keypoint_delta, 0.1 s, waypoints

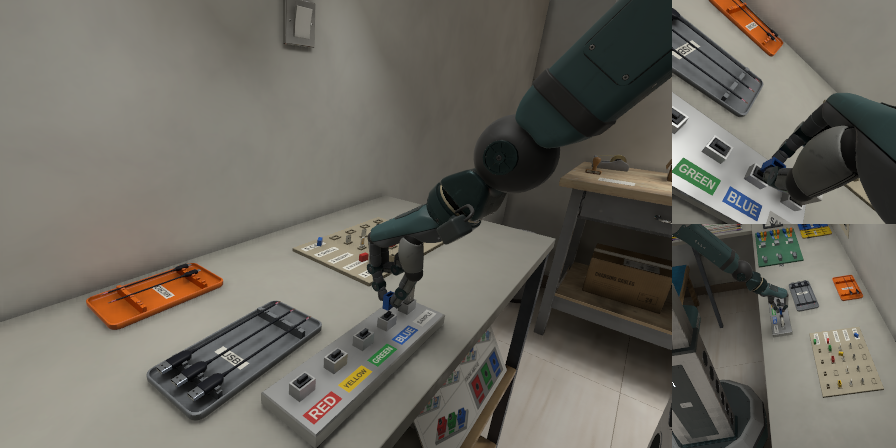R 85 261 442, -1 100 1, -71 -1 71, 0, tips 15 37 124, 16 57 125, 7 45 65. Base. Camera 328, 2 35 94, 100 -5 0

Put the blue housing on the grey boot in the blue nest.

R501506499502499500495499506t501506498i501494498m500500500 B501500500
